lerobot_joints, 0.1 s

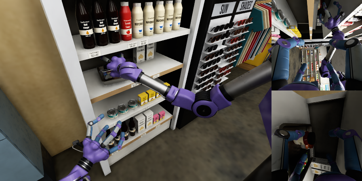R joints 31 -6 76 -38 -53 109, 871 -341 1043, 83 -50 -25, -25 -73 64, 116, tips 0 -68 179, 67 0 179, 0 67 179, -68 0 179. L joints 34 1 37 -120 114 -101, 639 2 901, 0 -99 14, 71 10 70, 120, tips 0 70 179, 70 0 179, 0 -69 178, -70 0 179. Camera 317 336 1446, 38 -71 -59, -89 -46 -2
{"right_j1.pos": 31.5, "right_j2.pos": -5.9, "right_j3.pos": 76.4, "right_j4.pos": -38.1, "right_j5.pos": -53.2, "right_j6.pos": 108.8, "right_grip.pos": 59, "right_thumb_x.pos": 0.0, "right_thumb_y.pos": -68.0, "right_thumb_z.pos": 178.6, "right_index_x.pos": 67.4, "right_index_y.pos": 0.0, "right_index_z.pos": 178.6, "right_middle_x.pos": -0.4, "right_middle_y.pos": 67.4, "right_middle_z.pos": 178.5, "right_ring_x.pos": -68.1, "right_ring_y.pos": 0.5, "right_ring_z.pos": 178.8, "left_j1.pos": 33.7, "left_j2.pos": 0.6, "left_j3.pos": 37.3, "left_j4.pos": -119.6, "left_j5.pos": 114.0, "left_j6.pos": -101.3, "left_grip.pos": 61, "left_thumb_x.pos": 0.0, "left_thumb_y.pos": 69.9, "left_thumb_z.pos": 178.6, "left_index_x.pos": 69.7, "left_index_y.pos": 0.1, "left_index_z.pos": 178.7, "left_middle_x.pos": -0.3, "left_middle_y.pos": -69.2, "left_middle_z.pos": 178.5, "left_ring_x.pos": -70.1, "left_ring_y.pos": 0.0, "left_ring_z.pos": 178.8}

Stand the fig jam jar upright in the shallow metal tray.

{"right_j1.pos": 24.8, "right_j2.pos": -6.2, "right_j3.pos": 86.9, "right_j4.pos": -34.9, "right_j5.pos": -55.6, "right_j6.pos": 105.0, "right_grip.pos": 59, "right_thumb_x.pos": 0.0, "right_thumb_y.pos": -67.7, "right_thumb_z.pos": 178.6, "right_index_x.pos": 67.8, "right_index_y.pos": 0.0, "right_index_z.pos": 178.6, "right_middle_x.pos": -0.3, "right_middle_y.pos": 67.8, "right_middle_z.pos": 178.6, "right_ring_x.pos": -67.7, "right_ring_y.pos": 0.4, "right_ring_z.pos": 178.7, "left_j1.pos": 33.6, "left_j2.pos": 0.6, "left_j3.pos": 37.4, "left_j4.pos": -119.6, "left_j5.pos": 113.9, "left_j6.pos": -101.2, "left_grip.pos": 61, "left_thumb_x.pos": 0.0, "left_thumb_y.pos": 70.4, "left_thumb_z.pos": 178.5, "left_index_x.pos": 69.8, "left_index_y.pos": 0.0, "left_index_z.pos": 178.6, "left_middle_x.pos": -0.2, "left_middle_y.pos": -69.3, "left_middle_z.pos": 178.4, "left_ring_x.pos": -70.1, "left_ring_y.pos": 0.0, "left_ring_z.pos": 178.8}
